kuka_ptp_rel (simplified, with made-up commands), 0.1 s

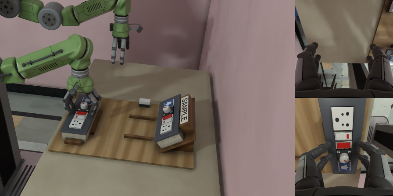R joints -17 -44 78 78 122 145 -41, 370 -109 70, -1 0 -100, -100 1 1, 62, tips 18 -39 146, 18 39 148, -18 40 148, -18 -39 147. L joints 3 -29 94 52 112 158 -162, 455 220 149, 0 0 -100, 0 -100 0, 126, tips 18 74 147, 18 -74 147, -18 -74 147, -18 74 147. Torso joints 680. Base. Camera 677 -1063 805, -6 82 -56, 99 11 6

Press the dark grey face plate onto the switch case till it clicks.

R: PTP_REL {A1 0.46, A2 0.23, A3 3.47, A4 -2.69, A5 -1.93, A6 2.36, A7 -2.38}
R: GRIP(62.9)
R: SET_index({index_x 0.0, index_y -0.7, index_z -1.4})
R: SET_middle({middle_x 0.0, middle_y -1.4, middle_z -1.0})
L: PTP_REL {A1 0.01, A2 0.06, A3 -0.07, A4 0.00, A5 0.03, A6 -0.03, A7 0.02}
